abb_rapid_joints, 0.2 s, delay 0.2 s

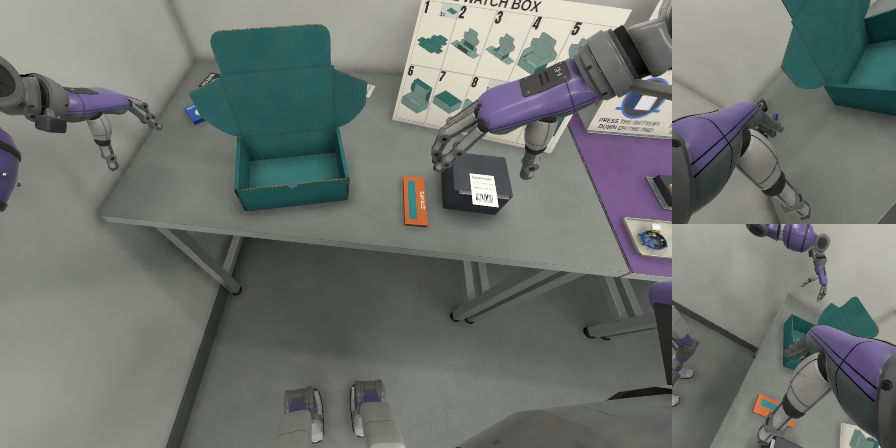R joints 40 71 -14 124 102 -80 -32, 344 -237 1091, -2 -3 -100, 29 96 -3, 96, tips 15 -12 123, 21 105 125, 4 107 126, -12 107 122. L joints 48 47 -17 86 59 -72 -20, 549 346 995, 4 7 -100, -89 46 0, 96, tips 15 12 123, 21 -105 124, 4 -106 125, -12 -107 122. Torso joints 510. Base. Head -6 60. Camera 103 -7 1388, 50 -5 -87, -10 -99 0
T_ROB_R: MoveAbsJ [39.7,71.2,-14.4,123.8,101.7,-79.8,-32.3], vmax, fine, tool0;
T_ROB_R: g_MoveTo 96.0;
T_ROB_R: Set_thumb [15.0,-12.4,122.9];
T_ROB_R: Set_index [21.3,104.8,124.5];
T_ROB_R: Set_middle [4.4,106.9,125.5];
T_ROB_R: Set_ring [-12.3,106.8,121.6];
T_ROB_L: MoveAbsJ [48.4,46.7,-17.1,85.7,59.0,-71.6,-20.2], vmax, fine, tool0;
T_ROB_L: g_MoveTo 96.0;
T_ROB_L: Set_thumb [15.1,12.0,122.9];
T_ROB_L: Set_index [20.9,-105.5,124.3];
T_ROB_L: Set_middle [4.0,-106.2,125.5];
T_ROB_L: Set_ring [-12.3,-106.7,121.8];
Set_torso [509.6];
Set_base [0.0,0.0,0.0];
Set_head [-5.8,60.2];

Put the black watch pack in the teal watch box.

T_ROB_R: Set_thumb [15.1,-12.7,122.7];
T_ROB_R: Set_index [21.3,106.2,124.3];
T_ROB_R: Set_middle [4.2,107.6,125.2];
T_ROB_R: Set_ring [-12.2,106.9,121.2];
T_ROB_L: MoveAbsJ [51.6,43.8,-18.7,82.6,49.9,-71.3,-9.8], vmax, fine, tool0;
T_ROB_L: Set_thumb [15.0,11.7,123.6];
T_ROB_L: Set_index [21.0,-105.6,124.3];
T_ROB_L: Set_middle [4.0,-106.4,125.5];
T_ROB_L: Set_ring [-12.3,-106.8,121.8];
Set_base [0.0,-0.1,0.0];
